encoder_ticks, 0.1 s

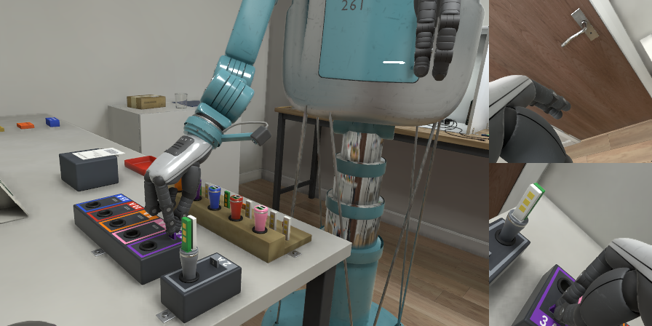R joints 18 13 -26 87 -15 -67 56, 517 -219 62, 8 -1 -100, 90 -42 8, 0, tips 14 40 124, 17 49 125, 6 43 68. L joints 72 31 -72 121 39 -98 77, 462 92 310, 0 0 -100, -100 0 0, 96, tips 15 12 123, 21 -106 124, 4 -106 125. Torso joints 360. Base. Camera 947 70 313, -89 -36 -28, -39 92 4
2256,2197,1751,3043,1880,1285,2681,0,14,40,124,17,49,125,6,43,68,2867,2405,1233,3422,2487,929,2920,96,15,12,123,21,-106,124,4,-106,125,360,0,0,2048

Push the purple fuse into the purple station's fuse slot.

2257,2196,1750,3036,1885,1282,2678,0,16,46,123,18,46,124,6,44,68,2868,2404,1233,3420,2488,929,2919,96,15,12,123,21,-106,124,4,-106,125,360,0,0,2048
